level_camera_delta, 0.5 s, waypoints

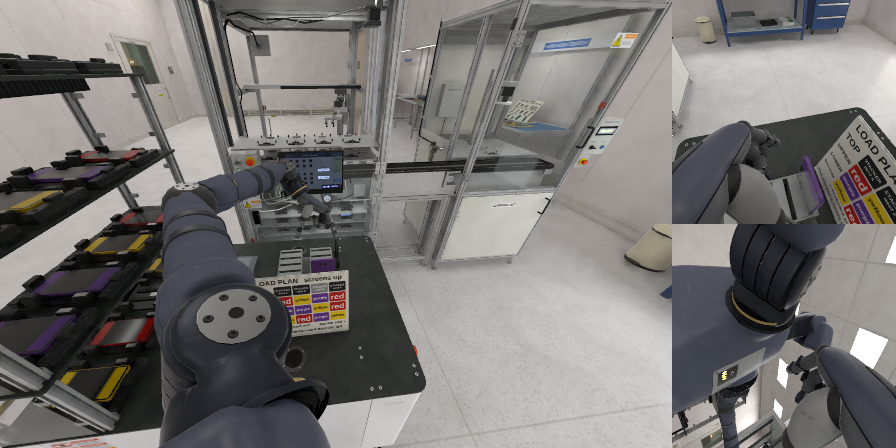R 226 289 -113, -64 15 75, -52 -80 -29, 70, tips 15 -12 123, 15 101 125, 6 43 74, -10 40 66, -21 39 60. L -59 427 559, -2 82 -58, -98 -14 -16, 71, tips 15 12 123, 15 -106 124, 7 -43 74, -10 -40 66, -21 -39 59. Base. Head 57 34. Camera 643, 0 57 82, 100 0 0

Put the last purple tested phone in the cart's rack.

R500500500500500500499t500500501i500504498m500500500r500500500l500500500 L514591482495505495499t500500500i500500500m500500500r500500500l499500500 B500500500
